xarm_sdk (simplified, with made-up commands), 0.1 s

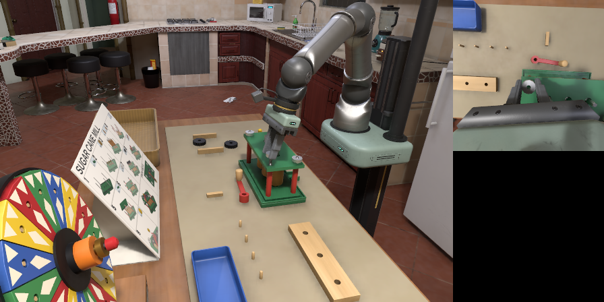R 551 398 180, 26 3 -96, 13 -99 0, 27. Base. Camera 854 1173 592, -20 -87 -45, -98 22 1
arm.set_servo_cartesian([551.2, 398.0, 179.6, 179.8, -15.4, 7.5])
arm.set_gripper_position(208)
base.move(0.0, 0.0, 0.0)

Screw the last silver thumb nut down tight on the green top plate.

arm.set_servo_cartesian([551.2, 398.0, 170.6, 179.8, -15.3, 7.4])
arm.set_gripper_position(4)
base.move(0.0, 0.2, 0.0)
